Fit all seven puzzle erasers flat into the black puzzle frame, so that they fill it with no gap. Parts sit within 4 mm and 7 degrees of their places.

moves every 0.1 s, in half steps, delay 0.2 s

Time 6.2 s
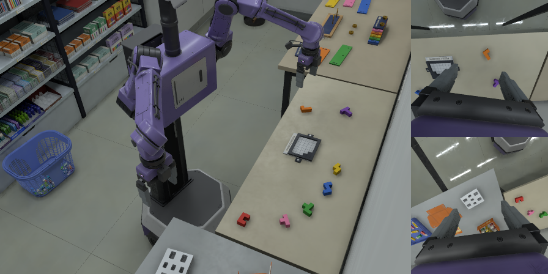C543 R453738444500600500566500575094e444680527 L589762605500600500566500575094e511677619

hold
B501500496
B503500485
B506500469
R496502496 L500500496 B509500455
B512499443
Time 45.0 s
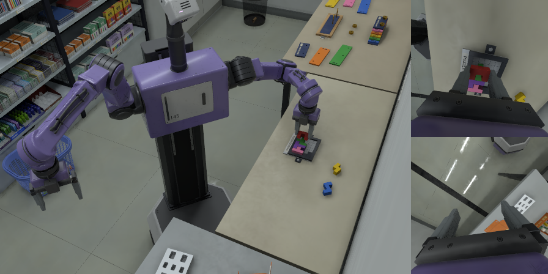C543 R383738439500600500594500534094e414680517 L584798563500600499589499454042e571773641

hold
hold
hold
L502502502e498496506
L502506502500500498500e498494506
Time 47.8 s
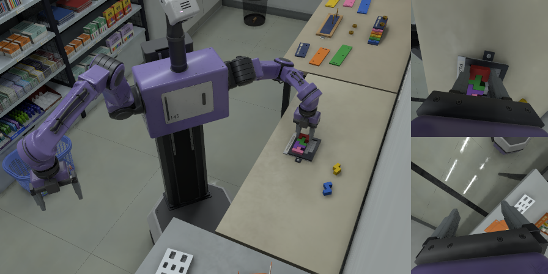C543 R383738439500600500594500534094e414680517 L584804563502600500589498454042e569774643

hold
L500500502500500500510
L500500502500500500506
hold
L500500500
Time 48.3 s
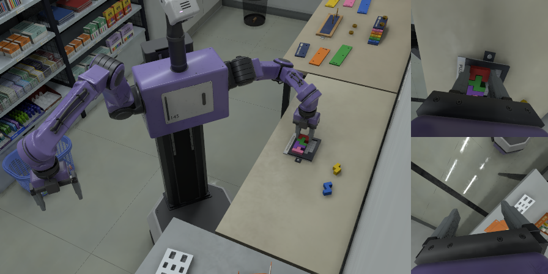C543 R383738439500600500594500534094e414680517 L584805563502600499589498454044e569774643

L500494500
L500478500e508492498
L505466492500504500500
L514462473500508500500
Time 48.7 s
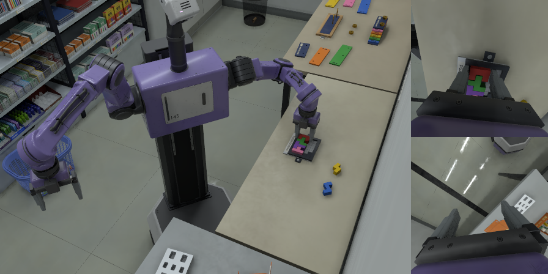C543 R383738439500600500594500534094e414680517 L584803564502600499589498454048e569773643

L525466448500514502496
L537472426500520502500
L546480409500524502500
L550488401500524500500e567438418
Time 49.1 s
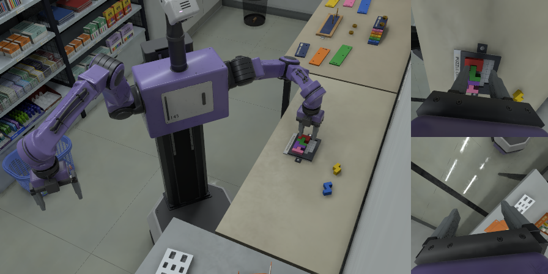C543 R383738439500600500594500534094e414680517 L587798558502600499586498449044e575769639

L550494401500524500500e559420420
L552500401500524500500e551388421
L552506403498524500500e539366415
L550514405498524500500e524364408
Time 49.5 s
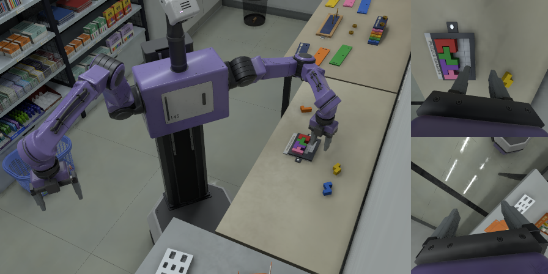C543 R383738439500600500594500534094e414680517 L597796538500600501576501435044e591751620

L545520417498522500500e510390407
L534524434498518500500e501426424
L523522454496512498500
L513518477
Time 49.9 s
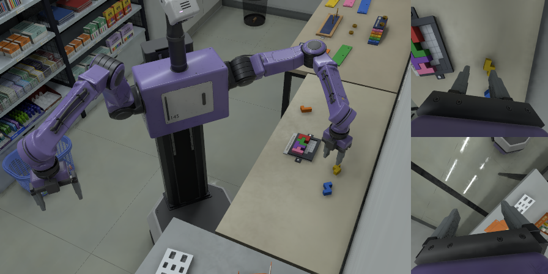C543 R383738439500600500594500534094e414680517 L605799523500600501566501425044e594729604

hold
L500506500
hold
hold
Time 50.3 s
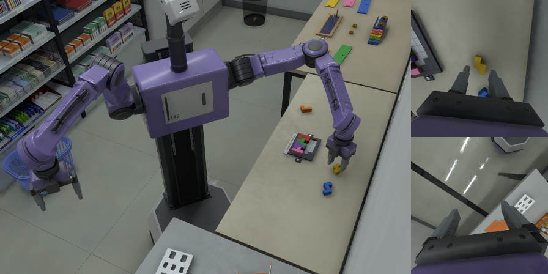C543 R383738439500600500594500534094e414681517 L607801520500600500564500423044e594728601

hold
hold
L500514502
L500528502500500500492
L500532502
